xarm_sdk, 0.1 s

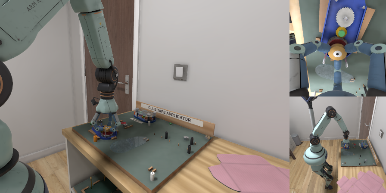R 379 140 44, -1 0 -100, 95 -31 -1, 34, tips 0 -26 132, 21 12 132, -21 12 132. Base. Camera 15 -418 357, 72 66 -23, 68 -73 4
arm.set_servo_cartesian([378.7, 139.9, 43.9, -179.6, 0.0, 71.8])
arm.set_gripper_position(202)
arm.move_thumb(0.0, -25.6, 132.0)
arm.move_index(21.4, 12.1, 131.8)
arm.move_middle(-21.3, 12.1, 131.9)
base.move(0.0, 0.0, 0.0)

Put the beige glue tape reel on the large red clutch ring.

arm.set_servo_cartesian([378.7, 139.9, 39.9, -179.6, 0.0, 71.8])
arm.set_gripper_position(113)
arm.move_thumb(0.0, -21.8, 130.4)
arm.move_index(14.9, 8.6, 128.8)
arm.move_middle(-14.5, 8.5, 128.8)
base.move(-0.1, 0.0, 0.0)
